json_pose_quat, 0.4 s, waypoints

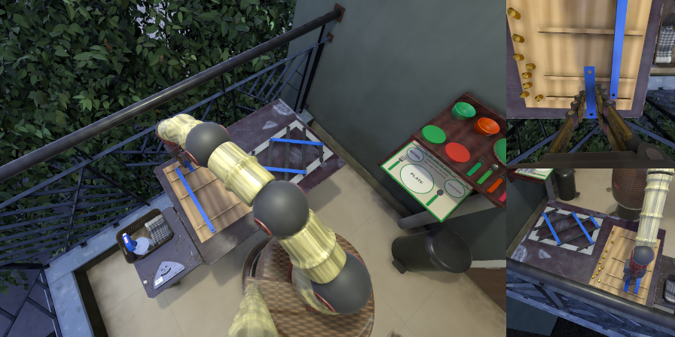R 499 596 708, 0 0 -100, -69 72 0, 20. Base. Camera 38 208 1681, 42 4 -90, 10 -99 1
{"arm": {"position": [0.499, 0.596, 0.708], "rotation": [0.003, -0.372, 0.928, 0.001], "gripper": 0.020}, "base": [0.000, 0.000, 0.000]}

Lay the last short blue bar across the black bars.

{"arm": {"position": [0.571, 0.467, 0.713], "rotation": [0.001, -0.453, 0.891, -0.002], "gripper": 0.013}}
